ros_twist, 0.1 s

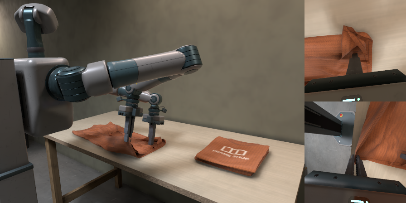R 367 -180 110, -25 0 -97, 97 -1 -25, 8. L 577 -154 16, -21 0 -98, -1 -100 0, 0. Base. Camera -355 -938 503, 76 62 -19, 63 -78 -3

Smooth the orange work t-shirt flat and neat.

right_twist: {linear: {x: -0.011, y: -0.001, z: 0.004}, angular: {x: 0.04, y: 0.07, z: 0.01}}
right_gripper: {position: 0.009}
left_twist: {linear: {x: 0.000, y: 0.000, z: 0.000}, angular: {x: 0.00, y: 0.00, z: 0.00}}
left_gripper: {position: 0.000}
cmd_vel: {linear: {x: 0.000, y: 0.000}, angular: {z: 0.00}}
